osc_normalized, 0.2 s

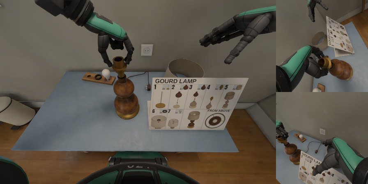R 422 -241 401, -11 57 -82, 99 17 -1, 96, tips 15 -12 123, 21 106 124, 4 106 125, -13 107 122, -28 104 102. L 420 69 357, -1 1 -100, -37 93 1, 45, tips 16 -17 124, 24 -77 125, 6 -77 125, -10 -41 62, -21 -38 57. Base. Head 0 45. Camera 141 0 550, 60 0 -80, 0 -100 0

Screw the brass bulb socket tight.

[0.000, 0.000, 0.000, 0.000, 0.000, 0.000, -1.00, 0.000, 0.000, 0.000, 0.000, 0.000, 0.000, 0.000, 0.000, 0.000, 0.000, 0.000, 0.000, 0.000, 0.000, 0.000, 0.002, -0.003, 0.001, 0.006, -0.001, 0.571, 0.06, 0.000, 0.000, 0.000, 0.000, 0.000, 0.000, 0.000, 0.000, 0.000, 0.000, 0.002, 0.009, 0.003, -0.003, 0.009, 0.000, 0.000, 0.000, 0.000, 0.000]
